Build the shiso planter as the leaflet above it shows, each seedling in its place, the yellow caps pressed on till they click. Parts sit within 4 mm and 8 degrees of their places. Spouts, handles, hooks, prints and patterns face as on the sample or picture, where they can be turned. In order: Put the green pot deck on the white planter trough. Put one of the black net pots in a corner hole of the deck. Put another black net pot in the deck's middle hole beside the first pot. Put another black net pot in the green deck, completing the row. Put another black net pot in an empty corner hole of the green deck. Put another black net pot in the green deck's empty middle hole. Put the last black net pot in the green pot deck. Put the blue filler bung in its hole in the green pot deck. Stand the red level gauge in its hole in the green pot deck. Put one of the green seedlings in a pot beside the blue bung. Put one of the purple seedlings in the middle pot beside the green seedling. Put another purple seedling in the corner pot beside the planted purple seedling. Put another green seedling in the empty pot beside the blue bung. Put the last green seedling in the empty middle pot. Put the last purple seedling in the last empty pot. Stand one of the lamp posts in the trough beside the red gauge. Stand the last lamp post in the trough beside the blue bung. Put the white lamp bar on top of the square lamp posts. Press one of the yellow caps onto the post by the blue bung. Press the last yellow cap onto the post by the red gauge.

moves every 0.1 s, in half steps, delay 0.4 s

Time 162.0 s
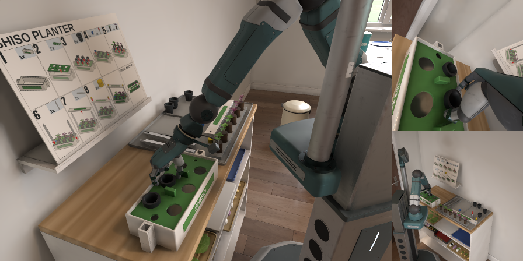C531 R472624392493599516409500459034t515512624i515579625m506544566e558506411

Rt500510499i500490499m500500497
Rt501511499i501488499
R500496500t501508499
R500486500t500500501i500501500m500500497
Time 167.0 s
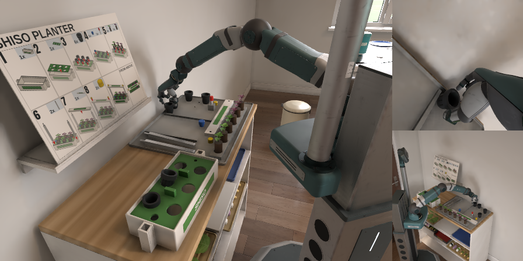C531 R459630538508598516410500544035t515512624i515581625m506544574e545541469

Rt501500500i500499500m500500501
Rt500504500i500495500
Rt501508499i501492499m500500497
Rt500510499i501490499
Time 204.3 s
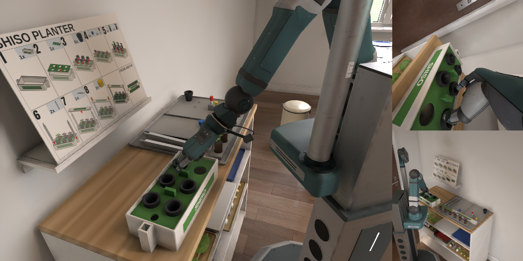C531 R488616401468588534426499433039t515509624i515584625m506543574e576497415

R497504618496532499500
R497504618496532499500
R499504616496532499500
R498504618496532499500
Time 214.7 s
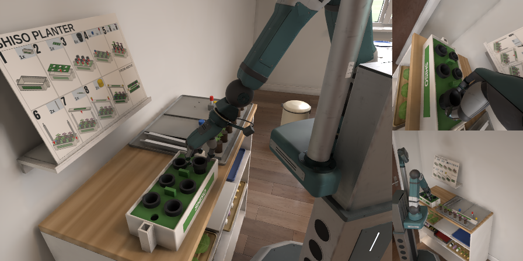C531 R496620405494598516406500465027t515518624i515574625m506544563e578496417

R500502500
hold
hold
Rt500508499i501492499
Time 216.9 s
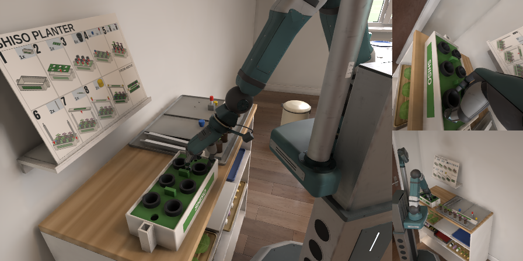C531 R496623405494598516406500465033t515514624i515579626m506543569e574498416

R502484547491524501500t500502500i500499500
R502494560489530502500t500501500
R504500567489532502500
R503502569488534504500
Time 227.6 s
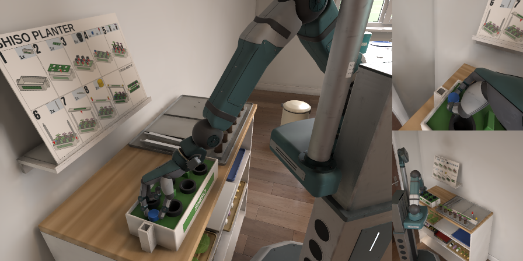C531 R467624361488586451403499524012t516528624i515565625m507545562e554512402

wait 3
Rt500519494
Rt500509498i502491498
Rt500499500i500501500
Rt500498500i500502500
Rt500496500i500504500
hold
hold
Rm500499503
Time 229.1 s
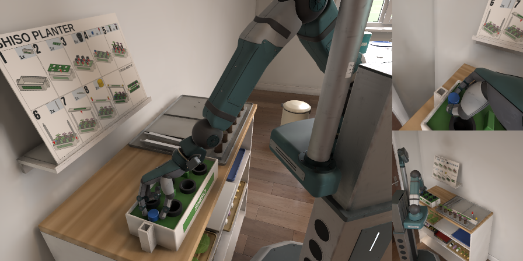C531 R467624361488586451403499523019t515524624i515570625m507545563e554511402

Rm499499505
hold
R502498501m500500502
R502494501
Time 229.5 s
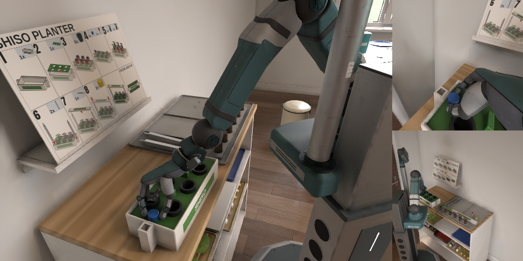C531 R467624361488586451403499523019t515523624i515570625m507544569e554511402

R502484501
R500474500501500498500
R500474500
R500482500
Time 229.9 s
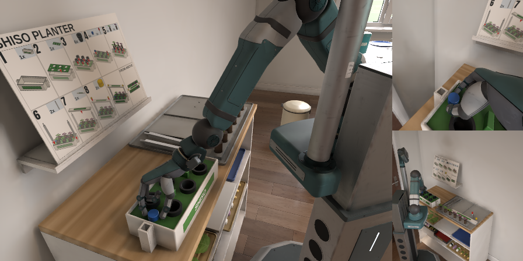C531 R467624361488586451403499523018t515523624i515570626m506543573e554511402

R500490500
R500496500
hold
hold
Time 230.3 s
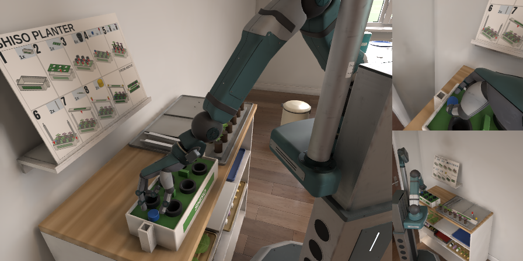C531 R467619361488587452403500524018t515523624i515570626m506544574e557509403

hold
Rt500499501i500502501m500500502
Rt500491502i501512502m500498512
Rt500478501i501521501m498513534
Rt500471499i502529498m497543547
Rt500474497i505524497m498555537
Rt500484497m500545516
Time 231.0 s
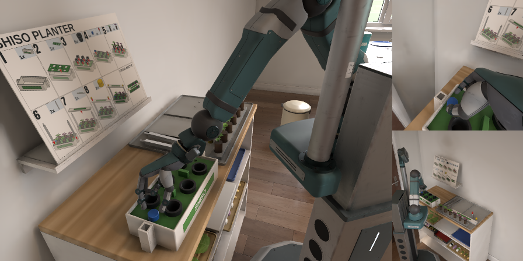C531 R467618361488587452403500523019t515523624i515571626m506544574e557509403

Rm501527502
Rm500513499
Rm500507500
R502496505
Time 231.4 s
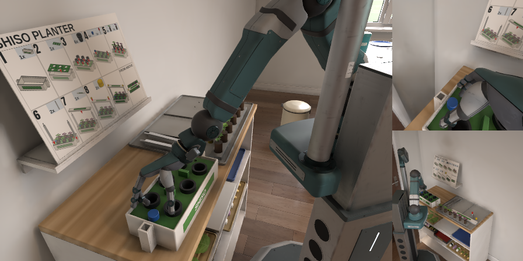C531 R467619361488587452403500523079t515495625i518600626m503578623e557509403

R505492515502502501500t500501500i500499500m500498500
R510492533t500511501i500489501m500488500
R515492554504504499500t500516501i500486501m500488500
R521492578506508500500t500514501i500487500m500488500
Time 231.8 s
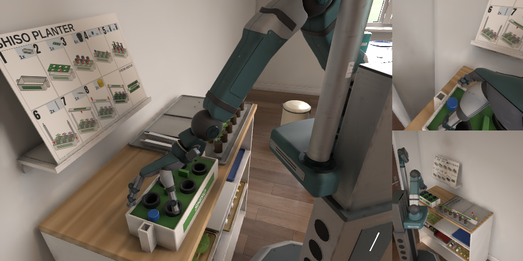C531 R467618361488587452403500523096t515488623i521605624m504605625e557509403

R526494594509510499500t500512500i500489500m500488500
R527496603509510499500t500512500i500488500m500488500
R528498606511510500500t500513500i500488500m500488500
R528500607511512498500t500511500i500488500m500488500
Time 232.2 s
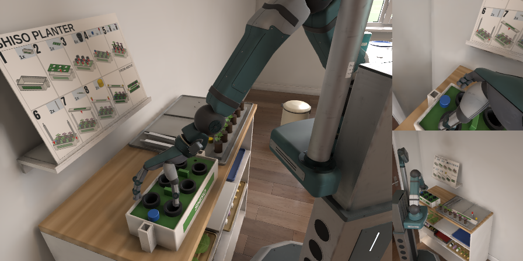C531 R469617368487588454403499525083t515498624i521595626m504597625e560506406

R530500608510514497500t500510500i500489500m500488500
R530500608510514497500t500508500i500495500m500495500
R528500607510514497500t500502500i500496500m500495500
R527500609510514497500t500503500m500497500
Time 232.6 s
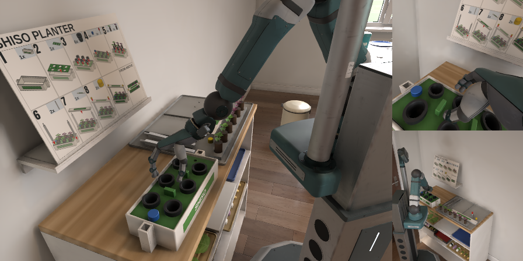C531 R474616390484590460405497533053t515513624i521580625m504582625e565502414

R527500609510516497500t501504499i500495499
R529502610508516494500t500501500i500499500m500499500
R529502610508516494500t500501500
R529502610510516495500t500499500
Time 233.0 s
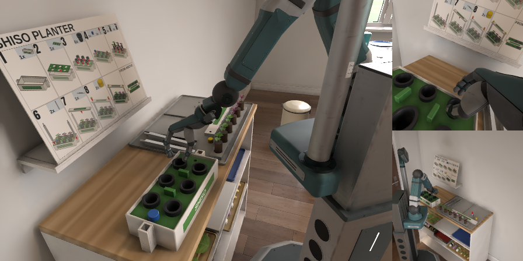C531 R481616415481593469410496543034t515522625i521571625m504572625e571499422

R528502612508516494500
R528502612508516494500
R530502613508516494500
R531502611508516494500
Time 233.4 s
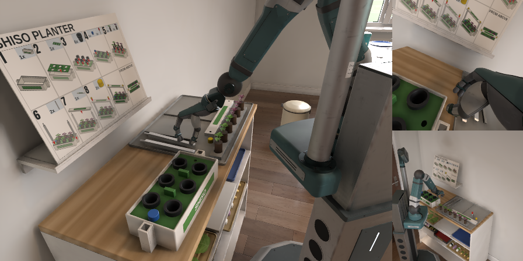C531 R486616435481595476415496552030t515524624i521568625m504570625e574498426

R528502612506516494500
R528502612507514492500
R530504613507514492500
R531504611506514494500
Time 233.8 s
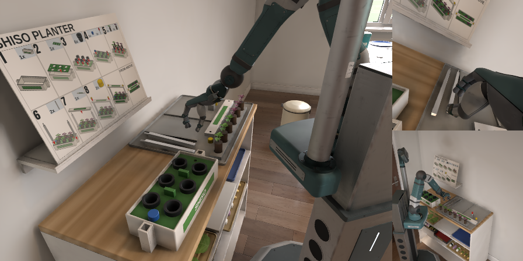C531 R491617458482597484421496562030t515524624i521569625m504570625e575498432

R530502613506514494500
R531502611507512492500
R531502611505510491500
R531502611505510493500
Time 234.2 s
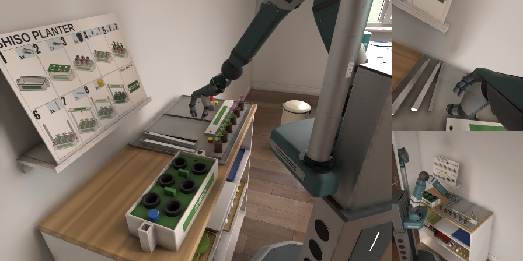C531 R497618484486599491429497571030t515524624i521569625m504570625e575500441

R532502609505510493500
R529502604505508493500
R529502599505506493500
R526502590505506493500
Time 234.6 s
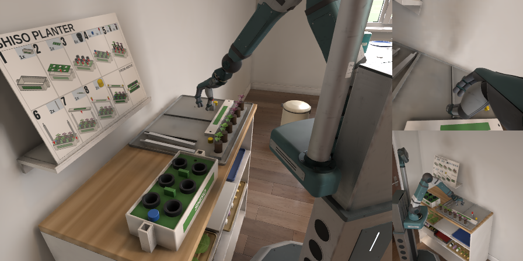C531 R503618508491600495435498576030t515524624i521569625m504570625e574504451

R522502576502504494500
R518500562501504496500
R517500548503502497500
R511500534
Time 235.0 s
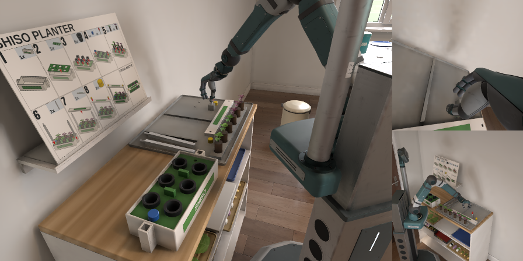C531 R508619527496600498439499580030t515524624i521569625m504570625e573508458

R507500522
R504500512500500500500
R502500505
R502500501500500500500
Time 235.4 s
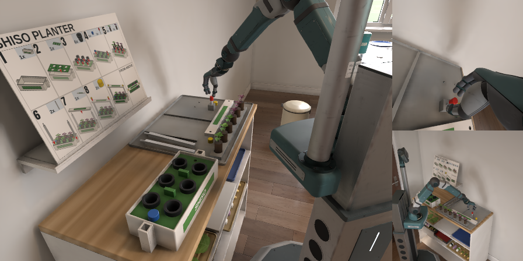C531 R511619541499600499442500581030t515524624i521569625m504570625e573512465

hold
hold
R500502500
R499510502
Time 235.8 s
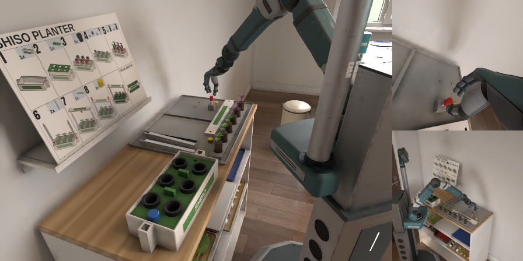C531 R512619544500600500442500581030t515524624i521569625m504570625e573513466

R499518502
R500526500
R500530500t500504500i500495500m500495500
R500524500
R500516500t500504500
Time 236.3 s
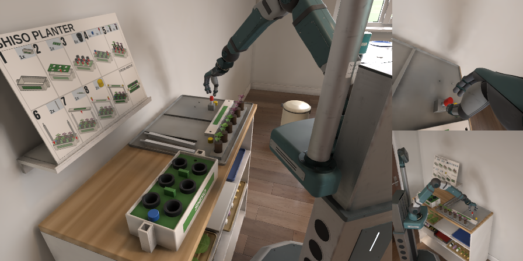C531 R512621544500600500442500581030t515524624i521569625m504570625e572513467

Rm500499500
Rt500506499i500496499m500498499
Rt500501500i500498500m500499500
Rt500504499i500496499m500498499
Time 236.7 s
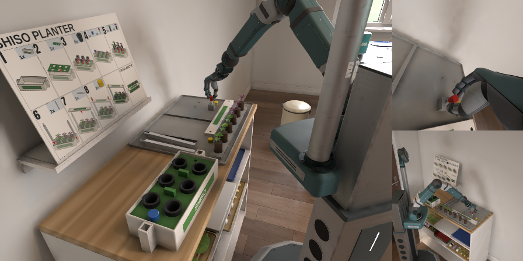C531 R512626544500600500442500581022t515528624i521564625m504565625e571516469

Rt500502501i500496501m500496501
Rm500496500
Rt500497500i500502500m500496500
Rt500497500m500495500
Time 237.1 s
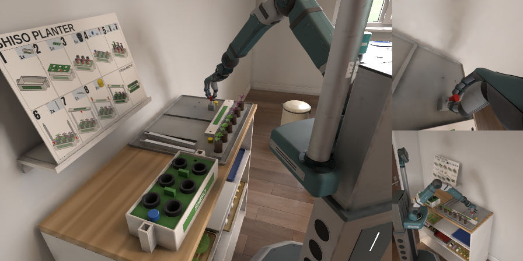C531 R512626544500600500442500581017t515531624i521561625m504564625e570516469

Rm500495500
Rm500495500
Rm500495500
Rt500503500i500499500m500499500
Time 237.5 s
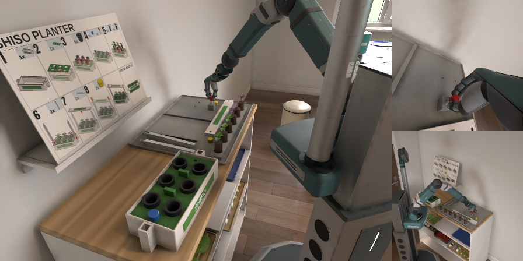C531 R512626544500600500442500581015t515530624i521561626m504560625e570516469

Rt500508498i500497499m500500499
Rt500509498m500500499
Ri500496499m500497498
Rm500495498
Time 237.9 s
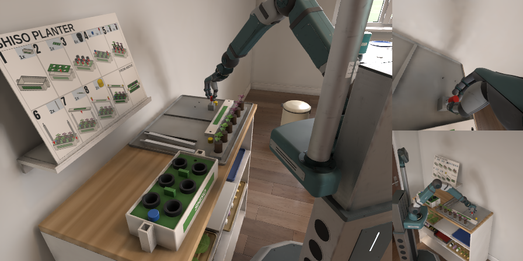C531 R512626544500600500442500581016t515528625i521562625m504554626e570516469

Rt499506499i500496500m500494498
Rt500508498i500496499
Rm501495498
R500498500t500509498i500496499m501495498
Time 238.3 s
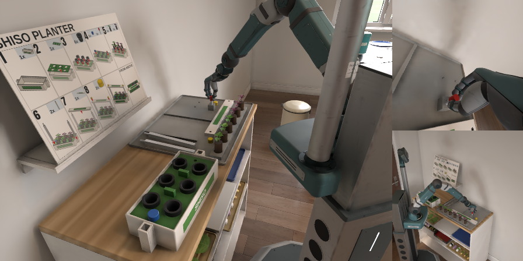C531 R512626544500600500442500581011t516532624i521560625m504556626e570516469

R500490500i500496499
R500478500
R502460501
R501448496
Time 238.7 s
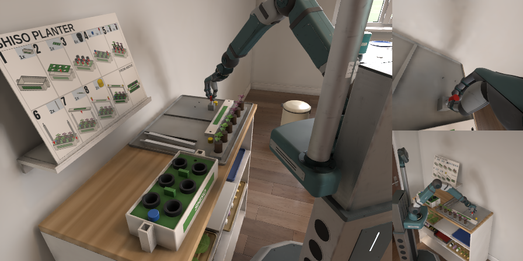C531 R512626544500600500442500581010t516532624i521559625m504555626e570516469

R498454482500498500500
R494468464500496500500
R488476438500492500500
R485480416500488500500
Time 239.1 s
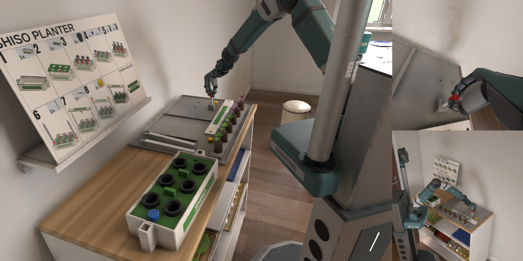C531 R512620544500600500442500581010t516532624i521559625m504555626e572514467

R483482403500486500500
R482484396498484499500t499511497i499495498m500493497
R480486395498482499500t499512497i499494498
R479488393498482499500t499513496i499493498
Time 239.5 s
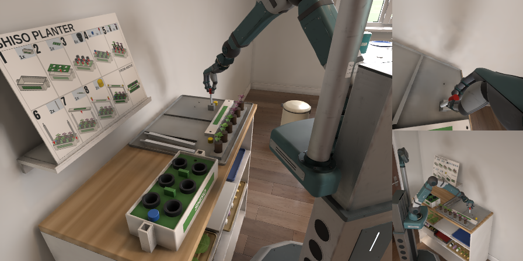C531 R510613534500600500438499579010t516532624i521559625m504555626e575508460

R477488392498480499500
R477488392500480500500
R479490393500480500500
R479490391498478499500
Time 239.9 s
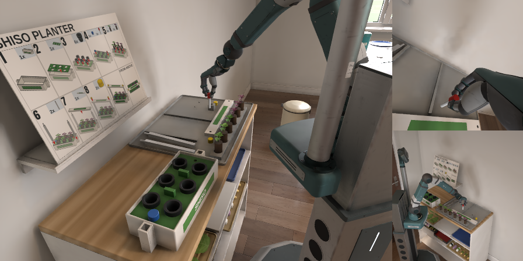C531 R507610510500600500428500569010t516532625i521559625m503555626e579500446

R478490388498476499500
R476490388498476499500
R477490390498476499500
R477490390498474499500
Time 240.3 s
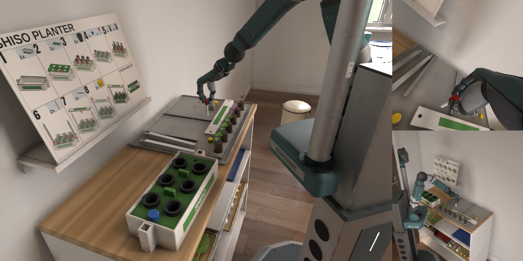C531 R504608490500600501419499559009t515532624i520559625m503555626e582497438

R478492388497474501500
R476494388497474501500
R479496386498472499500
R478496388498472499500
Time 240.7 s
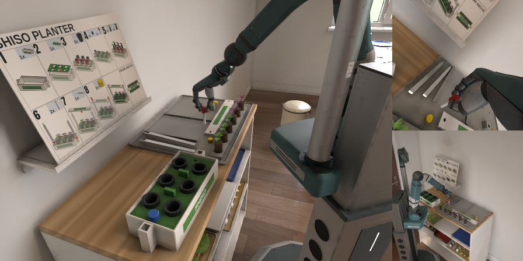C531 R501605467500600501410500543009t515532624i520559625m503555626e587494430

R479500393497474501500
R480502400497476501500
R484506414498478499500
R486510425498482499500t499512496m501493496
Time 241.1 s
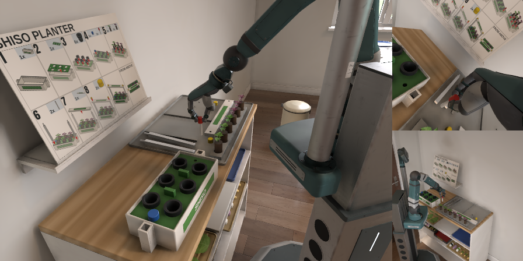C531 R497604444500600501403500524009t515532624i520559625m503555626e590493425

R489514441497486501500
R491516459499490502500
R495516477t499510497i500495498m501494497
R500512489t498508498i500496499
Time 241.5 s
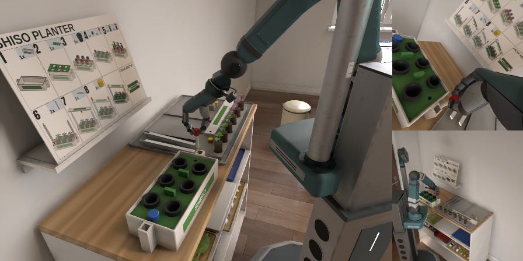C531 R494605425500600500400500507009t515532624i520559625m503555626e589493422

R499506496
R501504498
Rm501495498
hold
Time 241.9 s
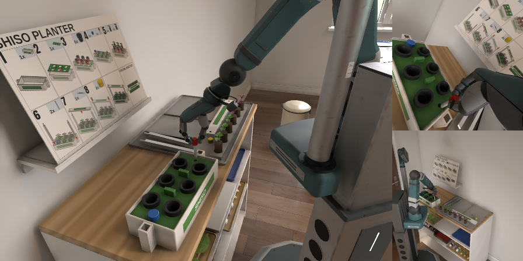C531 R493608418500600500400500501010t515532624i521558625m504555625e585494421

hold
R499502497t500510497i500497498
R496506494500498500500
R498510495
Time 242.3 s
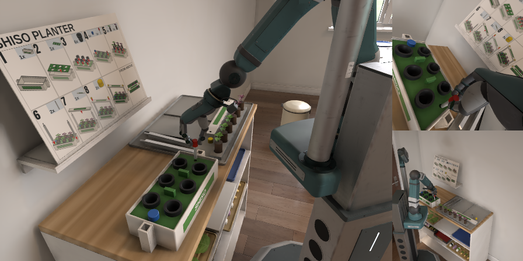C531 R493609418500600500400500501010t514531625i521558625m504555626e584494421

R499512497
R500518500
R501528503
R501540503t501510497i500495499
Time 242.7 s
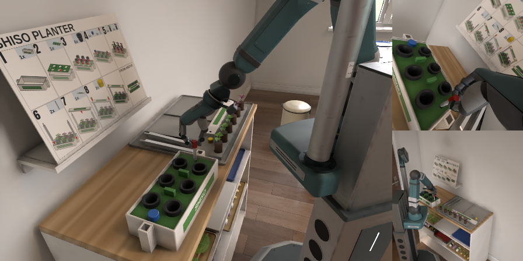C531 R492610417500600500400500500010t514531624i521558624m504555626e583495420

R502542501t503511497i499493498
R502536501i500497499
R501530503t501504499i500498500
R499520502t500496503i501502503m499500502
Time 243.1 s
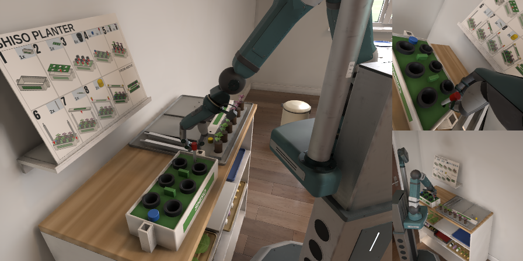C531 R492615417499600500400499500006t513534623i521559624m505551624e580495420

R500510500t499497503i500501502
Rt500498502i500498501
Rt500503501i500495500
Rt500505500
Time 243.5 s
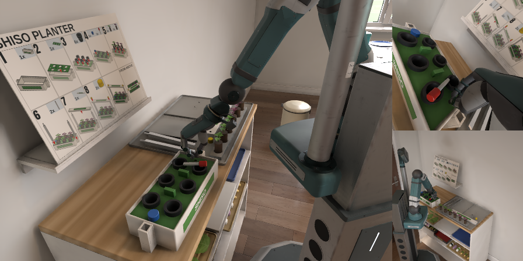C531 R492622417500600500400500501000t516542622i521554624m505550624e573498421

R500496500t500505499i500497499m500498499
R500490500t501510496i499494497m501497498
R500482500t501506498i499496498m501498499
R500478500t501503499i500497499m500499500
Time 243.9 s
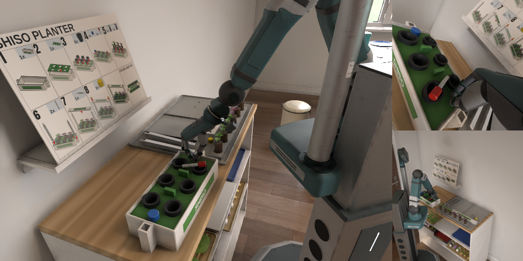C531 R492623417500600500400500500000t515540625i521553626m504550626e572498421

R502482501
R500488500i500497499
R500494500
Rm500500499
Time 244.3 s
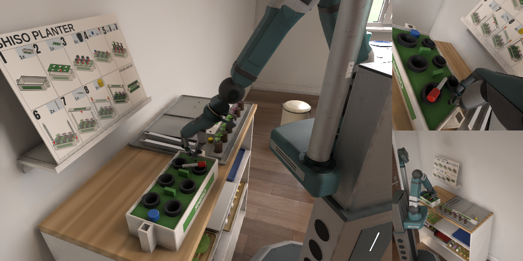C531 R492620417500600500400500500000t515542624i521552625m505549625e574498421

hold
hold
Ri499498499
Rt500494501i500509502m501496496
